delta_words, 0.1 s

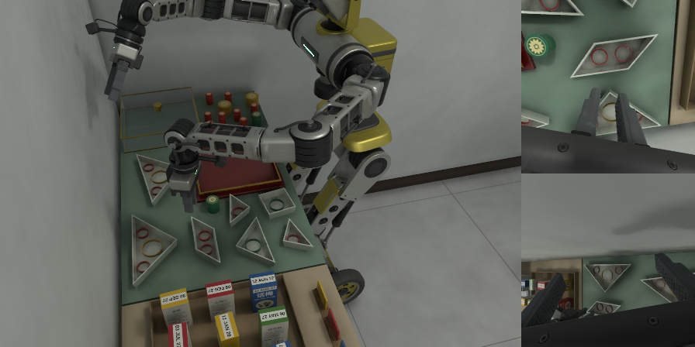R -371 595 930, -34 77 -54, -39 40 83, 110. L -180 813 758, -1 100 -7, -14 -7 -99, 20. Base. Camera 1720, 0 68 73, 100 0 0

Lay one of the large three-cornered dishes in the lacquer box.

R right 0 tipaway 0 L left 33 down 31 away 4 tipnear 1 cw 9 tipleft 1 B500500500
